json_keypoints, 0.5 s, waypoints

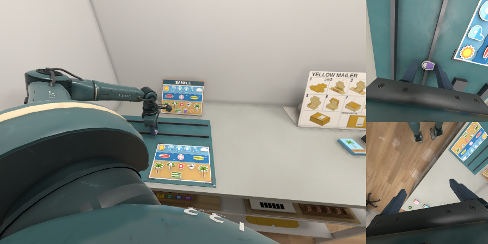R 408 -85 505, 0 0 -100, 0 100 0, 110. L 344 524 29, 0 -1 -100, -76 -65 0, 45. Base. Head 45 42. Camera 89 59 547, 52 52 -67, 71 -71 0
{"right": {"points": [407.8, -84.9, 624.5, 407.8, -149.9, 504.5, 407.8, -19.9, 504.5]}, "left": {"points": [344.3, 524.8, 149.3, 319.6, 503.1, 29.4, 369.0, 545.2, 29.2]}, "base": [0.0, 0.0, 0.000], "head": [0.785, 0.735]}

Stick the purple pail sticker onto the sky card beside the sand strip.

{"right": {"points": [407.3, -85.3, 624.4, 407.3, -150.3, 504.4, 407.4, -20.3, 504.4]}, "left": {"points": [344.1, 524.7, 147.3, 326.1, 508.6, 27.3, 362.5, 539.7, 27.2]}, "base": [-0.2, -0.2, 0.000]}
